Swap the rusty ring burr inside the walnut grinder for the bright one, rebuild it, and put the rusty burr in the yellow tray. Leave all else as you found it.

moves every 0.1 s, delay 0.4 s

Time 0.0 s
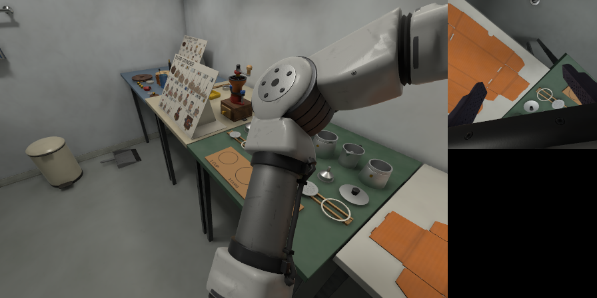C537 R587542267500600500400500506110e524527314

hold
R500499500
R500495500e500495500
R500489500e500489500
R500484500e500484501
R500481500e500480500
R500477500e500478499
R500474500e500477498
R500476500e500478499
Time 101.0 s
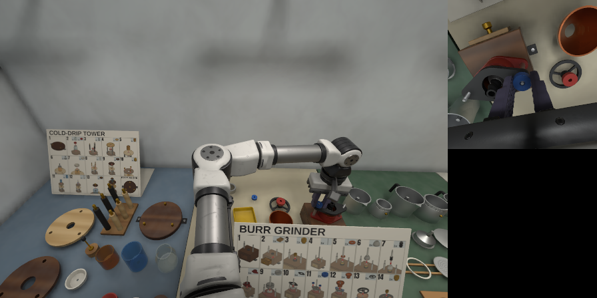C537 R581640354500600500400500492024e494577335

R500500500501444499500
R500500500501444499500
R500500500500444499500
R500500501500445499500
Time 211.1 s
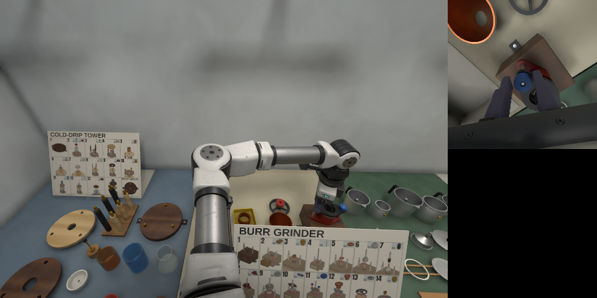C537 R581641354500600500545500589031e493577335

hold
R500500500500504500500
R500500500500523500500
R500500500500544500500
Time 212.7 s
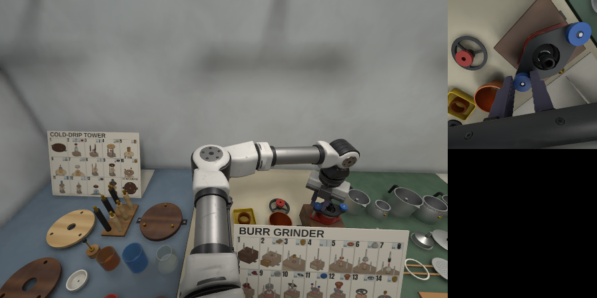C537 R581641354501600500570499429024e493578335

R498500500501555501500
R498500501500556501500
R498500501501556501500
R498500501501555501500e499504500
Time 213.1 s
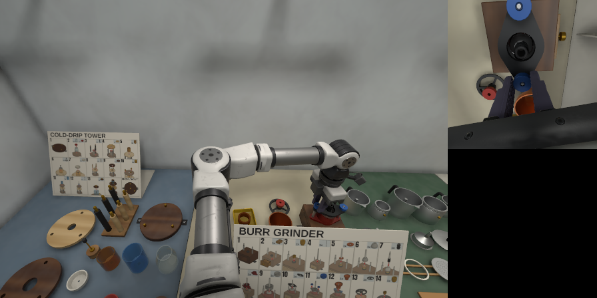C537 R581642353501600500494500400024e493579335

R498500501501555501500
R498500501500556501500
R498500501500556501500
R498500502501555501500
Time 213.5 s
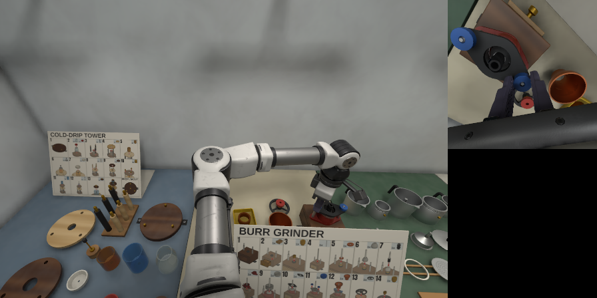C537 R581642353500600500422500437024e493579335

R499500502501555501500
R499500501501555501500
R499500501501555501500
R499500501501552501510
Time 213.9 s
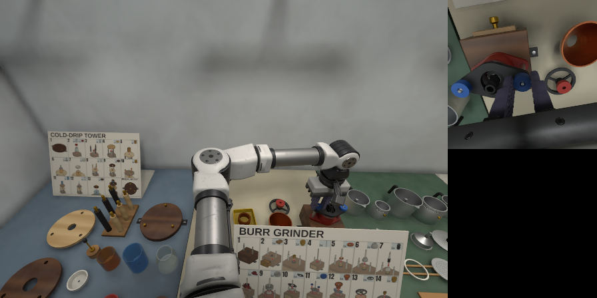C537 R581642353501600499401501516024e493580335

R499500501501533501507
hold
hold
R500500500500500500500
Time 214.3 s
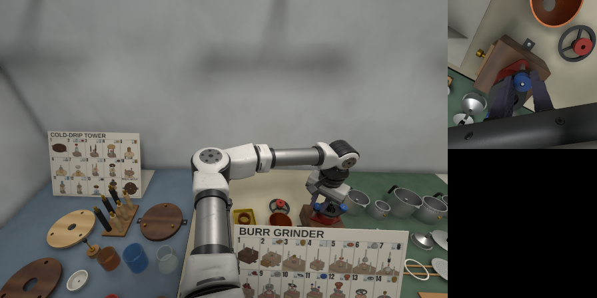C537 R581642353501600499444501583024e493579335

hold
hold
hold
hold
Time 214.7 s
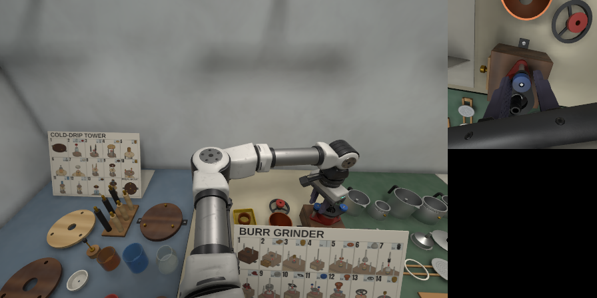C537 R580642354500600500461500592031e493579335

R500500500500477500500
R500500500500454500500e500502500
R501500500500445500500
R501500500500444500500
R500500500500444500500
R499500500500445499500
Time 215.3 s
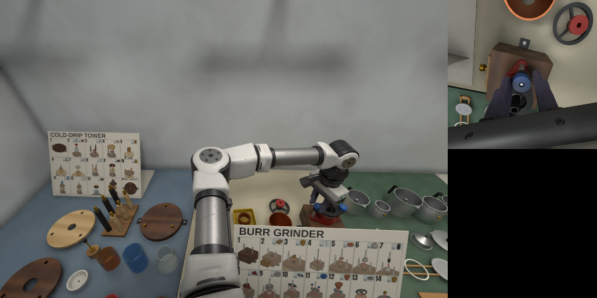C537 R580642354500600500441500581031e493579335

R499500500500445499500e498503500
R500500500500444500500
R501500500500444500500
R500500500500445500500
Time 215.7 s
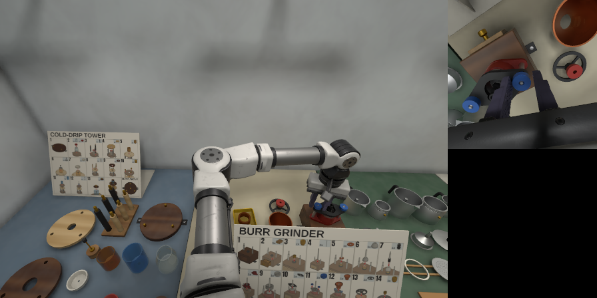C537 R581642354500600500401500511031e493579335

R500500500500445499500
R500500500500444499500
R500500500500444500500
R500500500500445500500
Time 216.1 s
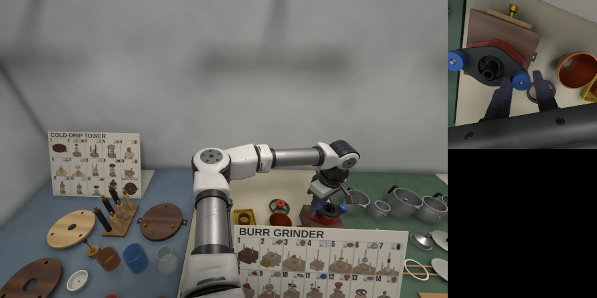C537 R581642354500600500425500433031e493579335

R500500500500445500500
R500500500500444499500e499503500
R500500500500444499500
R500500500500445500500
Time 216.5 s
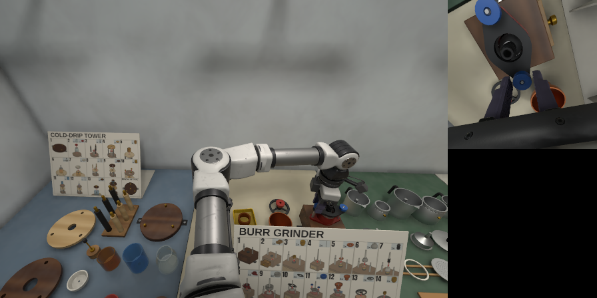C537 R581642354500600500499500400031e493579335

R500500500500445500500
R500500500500444500500
R500500500500444500500
R500500500500445500500
